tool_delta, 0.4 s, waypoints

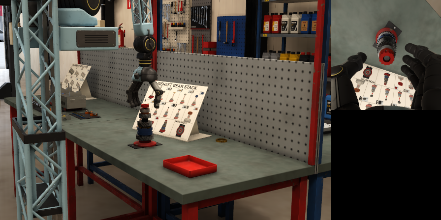R -93 338 2134, 0 100 0, -90 1 43, 88, tips 0 -59 176, 30 52 178, 0 52 178, -30 53 178. Camera 544, 0 17 99, 100 -1 0

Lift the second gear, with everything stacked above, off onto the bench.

R498500517500500500499t500503500i500501500m500501500r500501500
